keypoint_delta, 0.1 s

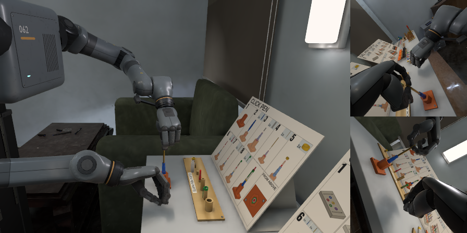R -31 414 557, 56 82 -14, 75 -42 52, 0, tips 16 41 123, 24 52 124, 6 50 124, -13 51 121. L -23 333 709, 1 100 -9, -33 9 94, 0, tips 16 -37 107, 24 -53 109, 6 -45 64, -14 -43 56. Base. Camera 466, 1 30 95, 100 -3 0

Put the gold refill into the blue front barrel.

Rt500503500i500498499m500500499r499501500 L500503499t502493497i499507496m500500500r500500500 B500500500
